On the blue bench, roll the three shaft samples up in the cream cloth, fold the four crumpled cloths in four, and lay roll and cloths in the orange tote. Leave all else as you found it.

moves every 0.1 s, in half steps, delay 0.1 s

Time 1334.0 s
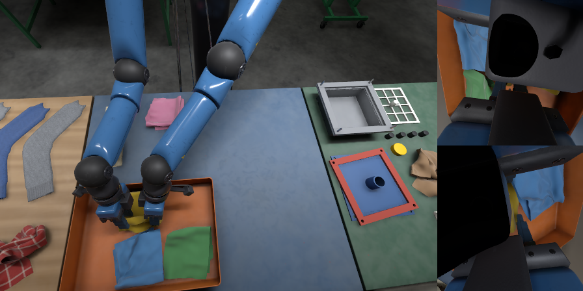C567 R438669253506590456503456410037e441622359 L460669255483588455497545589027e511595346

R501492487500500500516 L500490494494500500526
R501492487 L501490493496500500500
R500494485500500500515 L501490491496500500515
R500494485 L501490491494500500500
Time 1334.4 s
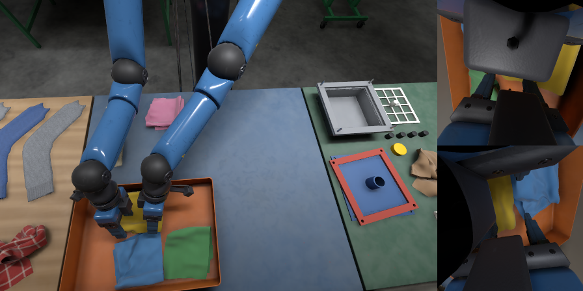C567 R438667250506590456503456410067e441619356 L460667253483586451497549587067e511596347

R501494487 L500490494
L500494496497500499500
R501498497
hold
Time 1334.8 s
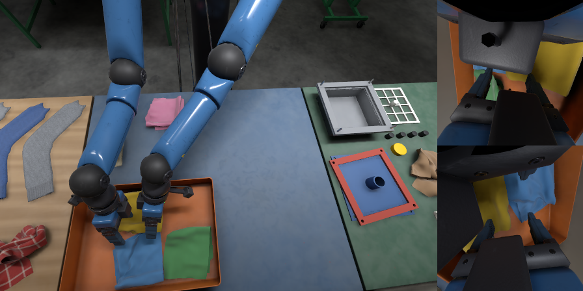C567 R438666248507590457503456410074e441617353 L460665251483584449497551586074e512597347

hold
R501498502
R501488502e501492502 L501488502e501494502
R500472500e500474500 L501472502e501476502
R500458500e500460500 L500458500e501462502
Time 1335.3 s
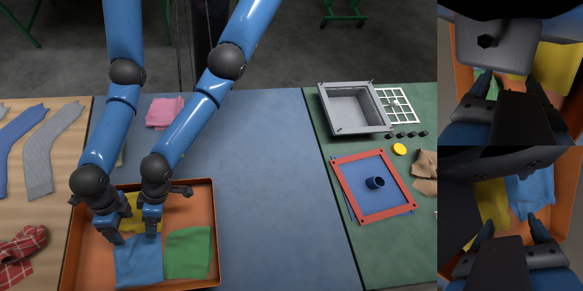C567 R438665248507590456503456410074e441614353 L460663251483584449497551586074e512594347

R501454502e500458500 L501454502e501462502
R501456502e500460500 L501456502e501462502
R500466500e500460500 L500466500e499456498
R500482500e500476500 L500484500e499472498
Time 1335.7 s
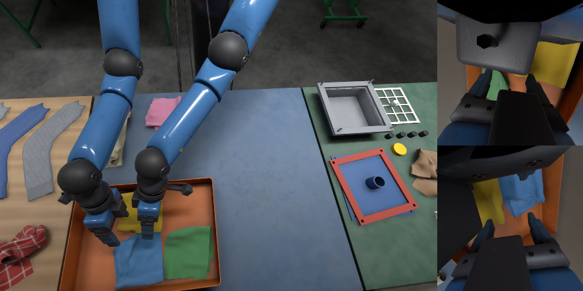C567 R438656248507590456503456410074e441608353 L460655252483584449497552586074e512588348

L500496500e500492500
hold
hold
hold
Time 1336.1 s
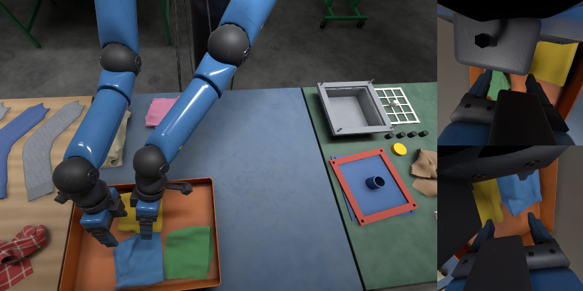C567 R438654248507590456503456410074e441605353 L460653252483584449497551586074e512584347

R498496512 L498496512502500499500
R497492525501498497496 L498494522506498498496
R495490541505496496500 L497492536510496498500
R495486552507496495493 L496488545512496497493
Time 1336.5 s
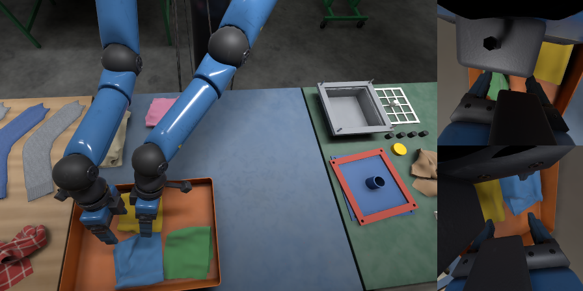C567 R438653250507590457504457410074e440607355 L460652254484585450497550587074e512587349

R494486565507496495500 L497490557515496494500
R492484577509496494495 L497488568517496493500
R496490581510496494500 L496492577516496496500
R499498582513496495500 L496500581515496500496
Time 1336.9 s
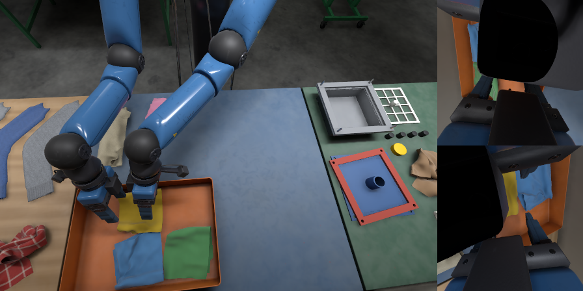C567 R437650264512592462505461408065e439613364 L459650266488591459496540591067e512594355

R501506584514496499500 L497508583515498500500
R502508585513498499496 L499510582513500501500
R501510584513498499500 L497510583513500501500
R503510583514498499500 L497510585513498501497
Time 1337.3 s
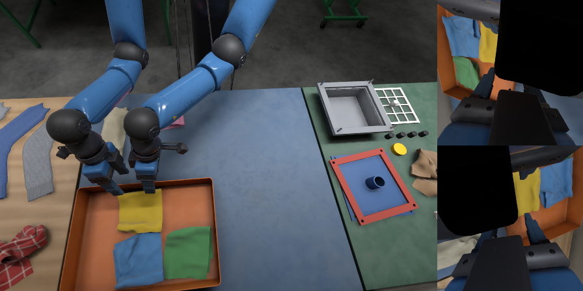C567 R437651282515594470506469405061e439619375 L458651284489594469494531595063e515604364

R507514583514498499500 L501512584514498503500
R511516582513498501500 L507516583512500504500
R517520579513498501500 L515520580512498502500
R522522577513498499497 L519524579512498502500
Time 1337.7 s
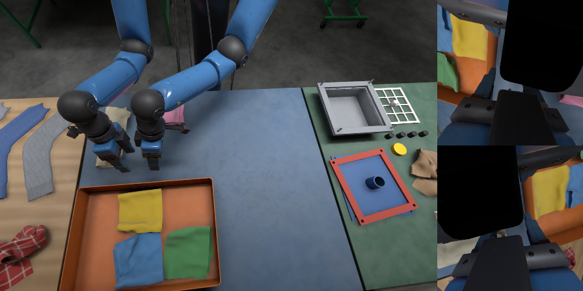C567 R438653300515597479507478403061e441624387 L459653302487597477493522597060e519612374

R525524578513498499500 L522524577512498502500
R524524576511498500500 L522524577512498502497
R524524576511498500500 L520524578512500502500
R524524576511498500497 L520524578512500502500
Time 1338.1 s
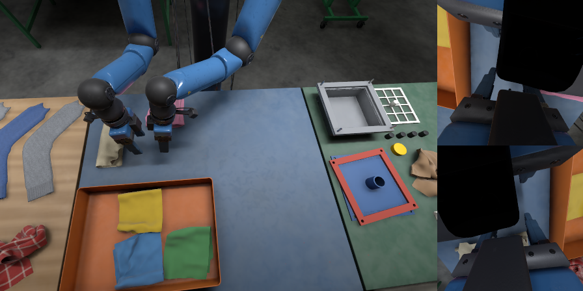C567 R443659317515598488509487401060e444627399 L464659319486598485491514599060e526619384

R524524576513498499500 L520524578512498502500
R523522575513498499500 L520524576512498502500
R520520565510498498500 L518520566510500503500
R515516554508498499500 L515516554509500501500
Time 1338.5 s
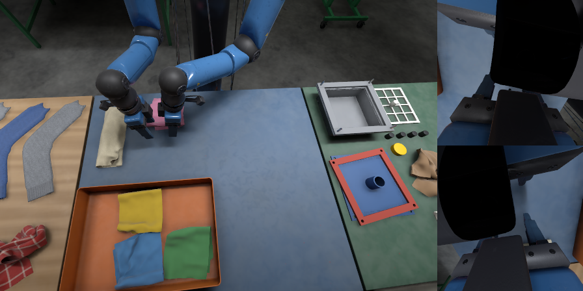C567 R448664334516599497510495401057e445628412 L468664336484599493490505599057e533624394

R512512540 L510512541507498501500
R509508529504500500500 L507510527504498500500
R504504516 L503504514
hold
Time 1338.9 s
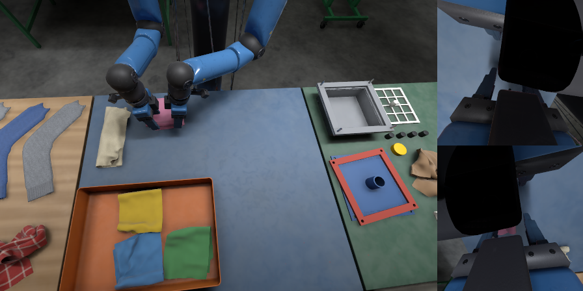C567 R451667344516599501511499401057e446628420 L471667346484599497489501599057e538626399

hold
R500504500 L500504500503500501500
R500508500502498499500 L501508502
R501512502506498500500 L500512504504498500500
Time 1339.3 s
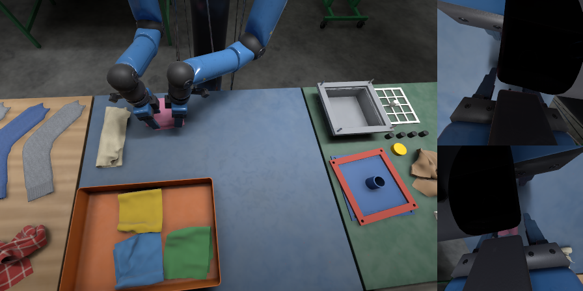C567 R451667344516599502511500401057e446628421 L471667346483599499489499599057e539626400

R499516503507498501500 L500516504506496500500
R499518503507496501500 L500516504507496501500
R499518503506496500500 L500518504507498501500
R501516502504498500500 L500518504506498500500
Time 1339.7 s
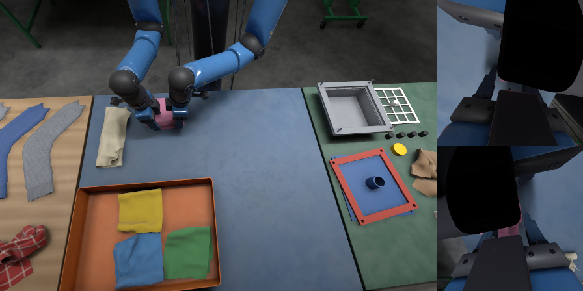C567 R451671345516599507513505401057e446628419 L471670347483599502487495599057e539626399

R501516502505500502500 L499516503504500500500
R501514502504500500500 L499512503504500500500
R501510502 L501510502
R500504500503500501497 L501506502501500502500
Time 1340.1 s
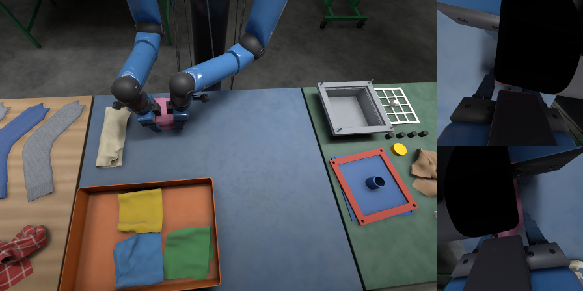C567 R451674345515598511514509401057e446628418 L470674348483598506486491599057e538626399

hold
hold
R500504500500500500496 L500502500502500499500
hold
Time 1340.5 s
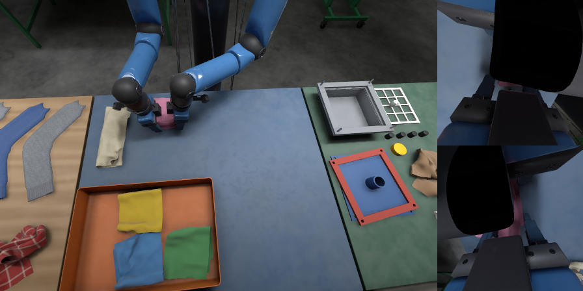C567 R451674345514598512514510401054e446628417 L470674348482598506486491599057e539626399

R499502503500500500503
hold
hold
R500502500502500499496 L501502502502500499493
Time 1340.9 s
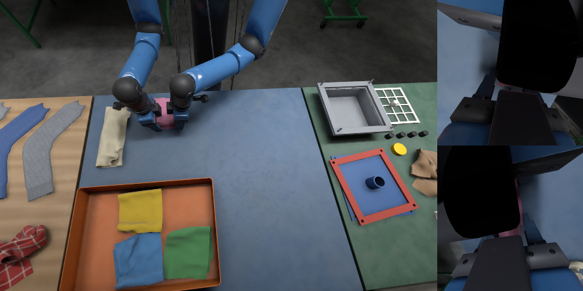C567 R451674345514598511514509401053e446628418 L470674348482598507486491599057e538626399

hold
L500504500
R501504502500500500492
L501502502
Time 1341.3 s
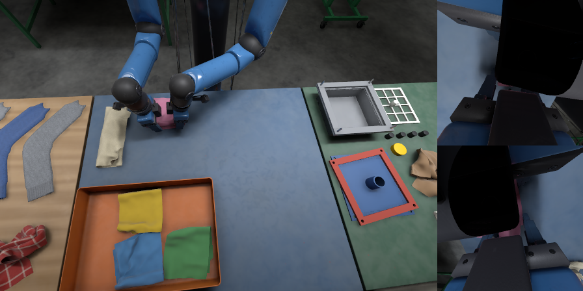C567 R451674345515598511514509401048e446628418 L470674348483598507486491599050e538626399

hold
R500502500502500499495 L501502502500500500494
hold
hold
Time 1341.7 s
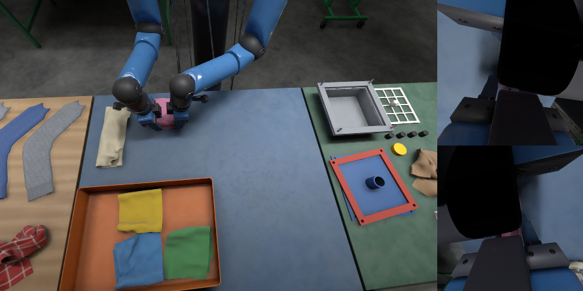C567 R451674345515598511514509401043e446628418 L470675348483598507486491599045e538626399

L501502502
hold
L501502502503500501497
L501502502503500501509
L500502500500500500500
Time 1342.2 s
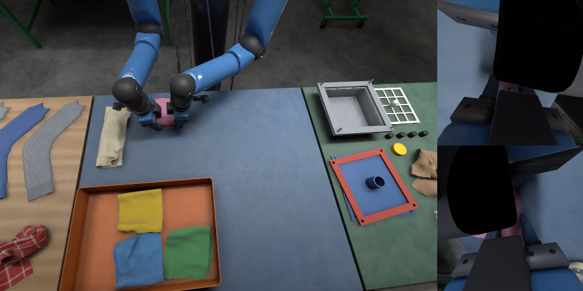C567 R451674345515598511514509401043e446628417 L470674348482598507486490599042e538626399

R499502503500500500493 L500502500500500500495
hold
R500504500 L500504500500500500492
R500504500502500499504 L500502500
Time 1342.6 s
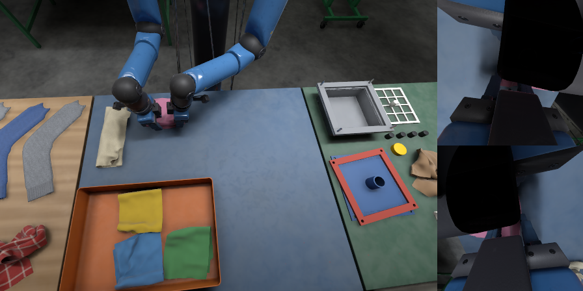C567 R451675345515598511514509401036e446628418 L471675348482598507486491599036e539626399

hold
hold
R500502500500500500493 L500502500502500499495
hold
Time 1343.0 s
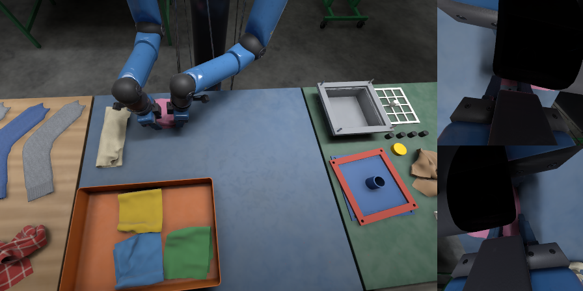C567 R451675345515598511514509401037e446628417 L471675348482598507486491599031e539626399

R500504500
R500504500502500499504
hold
hold
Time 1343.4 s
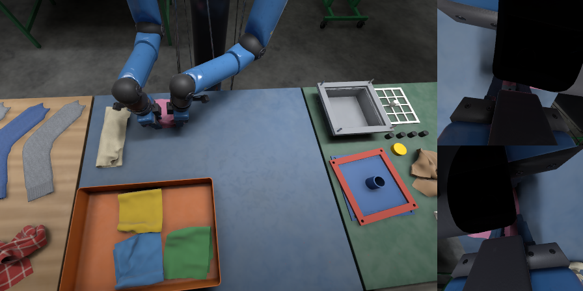C567 R451675345515598511514509401030e446628417 L471675348482598507486490599031e538626399

R501502502500500500496 L500502500500500500495
hold
R500504500
hold
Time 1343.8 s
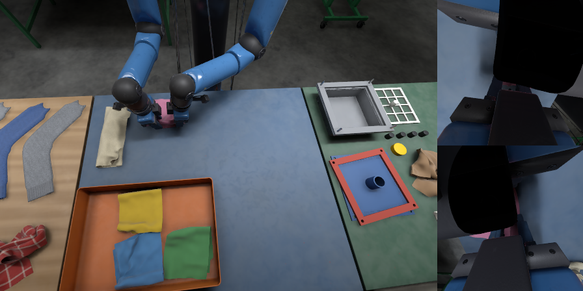C567 R451675345515598511514509401031e446628417 L471675348482598507486490599027e538626399

hold
hold
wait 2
R501504502500500500493 L499502498500500500493
hold
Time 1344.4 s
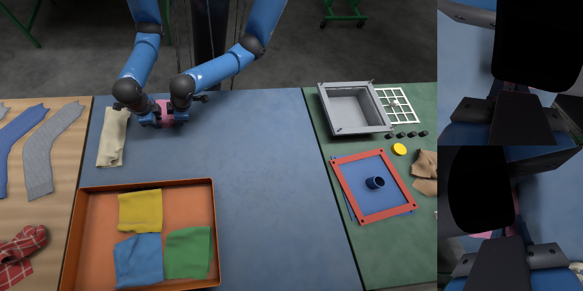C567 R451675345515598511514509401020e446628417 L471675348482598507486490599026e538626399

hold
L499502498500500500504
R500504500
hold
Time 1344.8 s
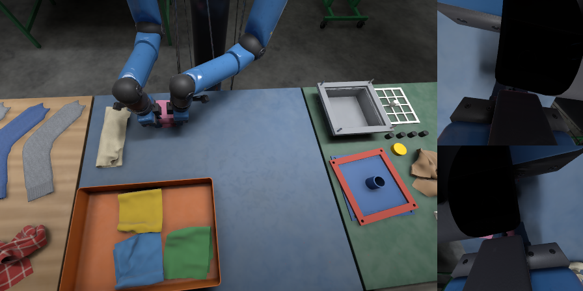C567 R451675345515598511514509401019e446628417 L470675348482598507486490599020e538626399

R500504500500500500495 L502502499498500501494
hold
hold
hold
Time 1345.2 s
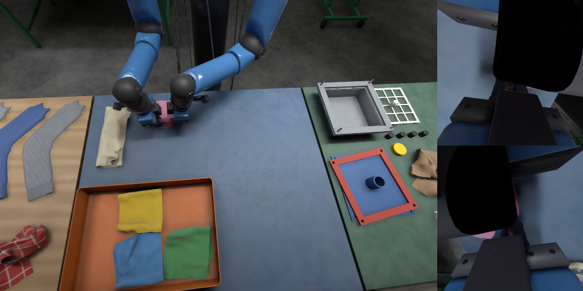C567 R451675345514598511514509401016e446628417 L471675348482598507486491599020e539626399

hold
L499504498
R500504500500500500495 L499504498500500500496
hold
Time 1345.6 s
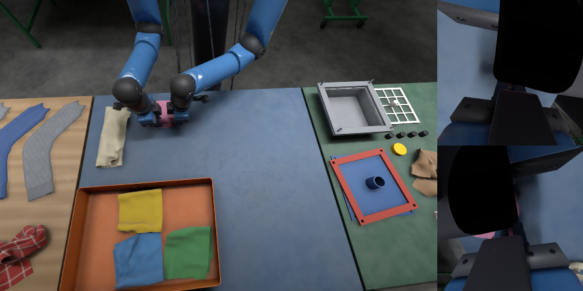C567 R451675345514598511514509401013e446628417 L470675348482598507486491599013e538626399

hold
hold
R499504498499500498494 L500504500500500500494
R499504498499500498494 L500502500500500500494
L502502499500500500495
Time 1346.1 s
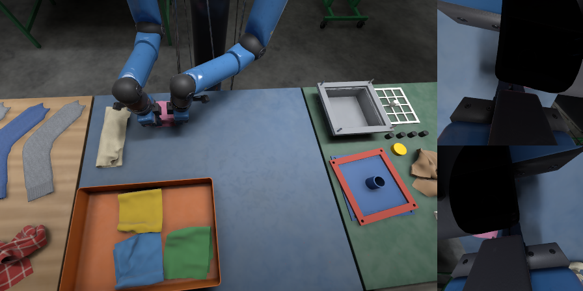C567 R451675345515598511514509401007e446628417 L470675348482598507486490599011e538626399

L502504499499500498495
L500504500499500498495
hold
hold
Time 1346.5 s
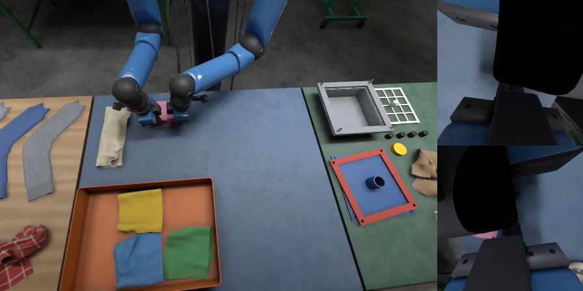C567 R451675345515598511514509401007e446628417 L471675348482598507486491599009e538626399

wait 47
L502502499
hold
hold
R500502500 L500500500
R500498500496500500500 L500496500497498499500
R499494498493498499500 L501492497493498499500
R499488498491498499500 L501486497491498499500
R501482497489500500500 L499482498489498500500
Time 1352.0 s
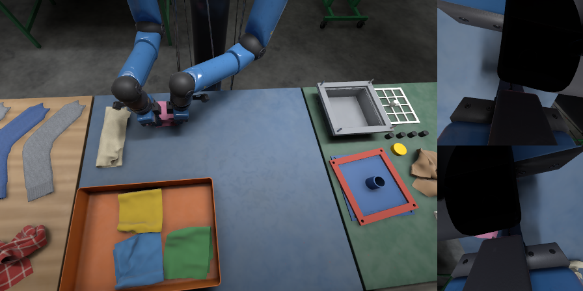C567 R451674345515598509515507401006e446628419 L471674348483598504486493599008e539626399

R500480496488498498500 L501480497488498498500
R501480493488498496500 L502482495486498497500
R503482490486498497500 L501482493487498499500
R501484493488498498500 L501484493488498498500
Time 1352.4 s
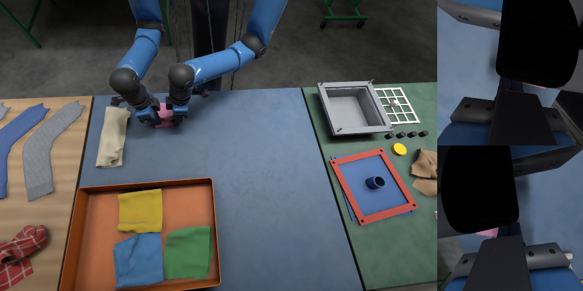C567 R451670344517599501516498401006e446628422 L471670347484599495484503599008e540626401

R501488493491498499500 L501488493492498497500
R501490493493498499500 L502492495495498498500
R502494495496498500500 L502494495496498500500
R501496497 L501496497
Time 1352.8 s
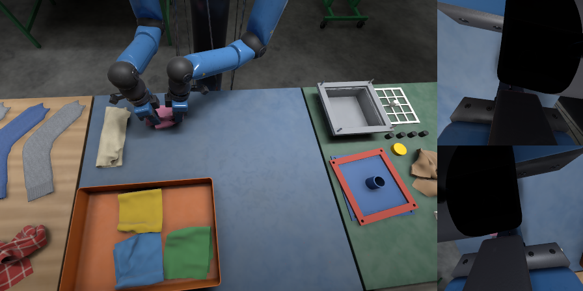C567 R452667342518598493517490402006e446628424 L471667345486598488483510598008e540627402

L500498500
hold
hold
R500504496501500502500 L501504497501500502500
R500510494503502503500 L501510493503502503500
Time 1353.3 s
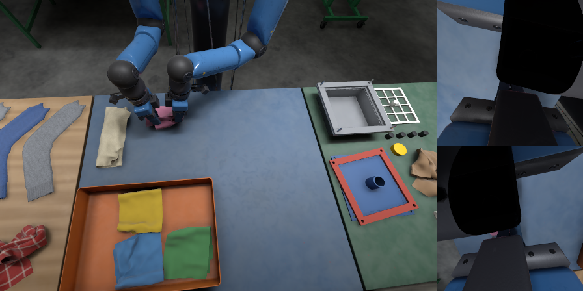C567 R452666342518598493518490402006e446628424 L471667345485598487483510598008e540627402

R501514491507502506500 L502514488507502506500
R502518488509504507500 L501516487510502509500
R503520490510504509500 L502520488510502509500
R501518491510502509500 L503520490510504509500
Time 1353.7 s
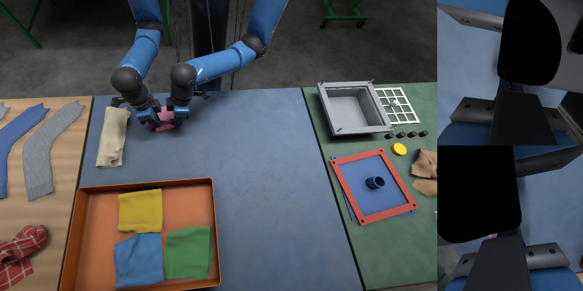C567 R452670340514599497516495401006e446628420 L471669343481598492484505599008e540626401

R500514496509502507500 L501514493509504507500
R501510497509502505509 L502510495509502505500
L501508497504500505500
R499500498501500502525 L500504500
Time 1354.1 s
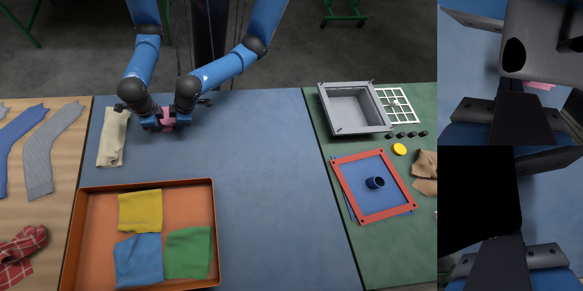C567 R452673339508600504514503401006e445628415 L472673341476597499486497599008e540626399

R499496498 L501502502
R499494498500500500539
R499494498
R501496497502500499522
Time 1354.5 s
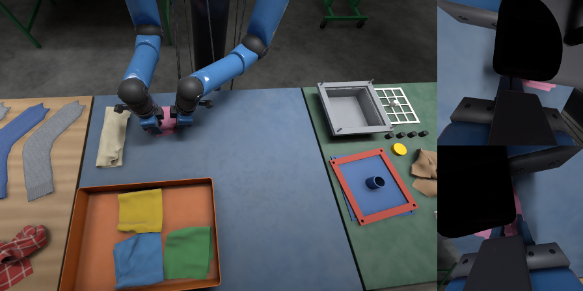C567 R452672338508600505514503401036e445628414 L472674341475597500486497599008e541626400

R502496499
R502498499503500501500
L500500500
hold
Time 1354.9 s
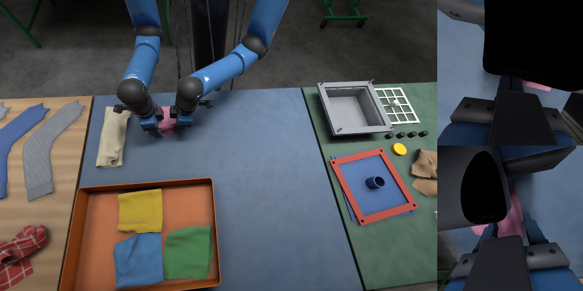C567 R453672338507600506514505401058e445628413 L472674341475597500486497599008e541626400

R500498500
hold
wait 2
R503506497
R505512496
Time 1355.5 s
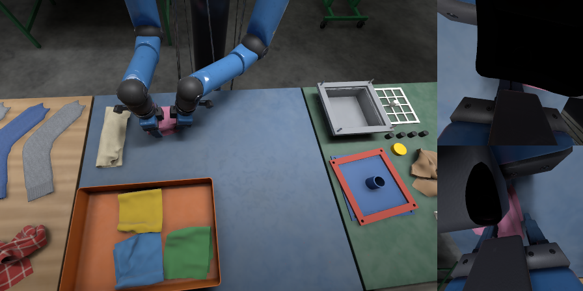C567 R453672338507600506514505401058e445628412 L472674341475597500486497599008e541626400

R503514497502500499500
R502514499
R500510500
R500506500
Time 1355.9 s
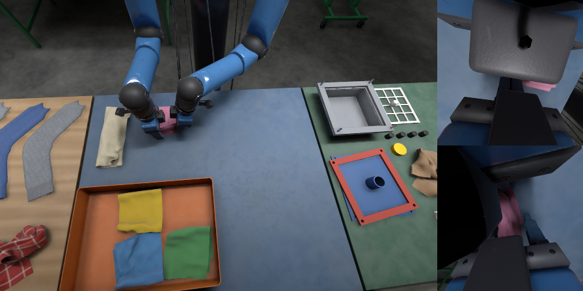C567 R453674337508599507514506401058e445628412 L472674341475597500486497599008e541626400

R500504500
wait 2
R501504502500500500493
R501504502500500500488
R499504503502500499500
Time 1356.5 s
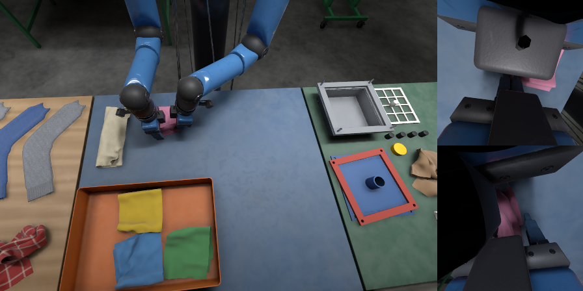C567 R453675337507599507514506401058e445628412 L472674341475597500486497599008e541626400

R500504504502500499481
R500504504503500501500
R501504502503500501490
R501504502
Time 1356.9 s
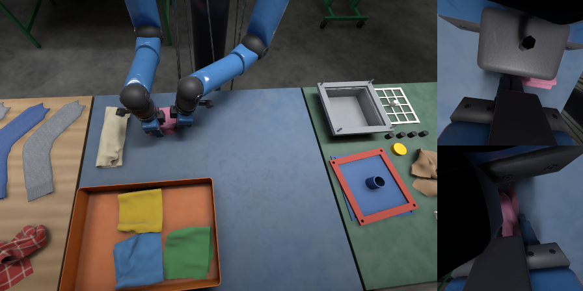C567 R453675338507599508514507401039e446628412 L472674341475597500486497599008e541626400

R501504502502500499497
R499504503
R499504503502500499500
hold
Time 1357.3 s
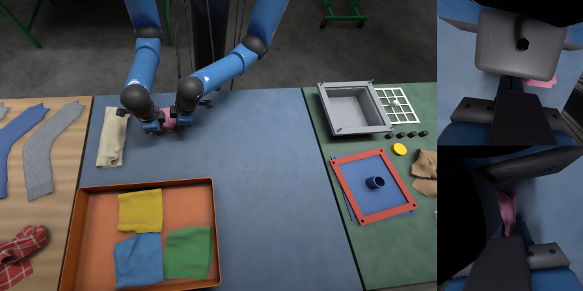C567 R453675338507599510514509401027e446628411 L472674341475597500486497599008e541626400

hold
R501504502500500500492
R501504502500500500490
R500504500500500500494
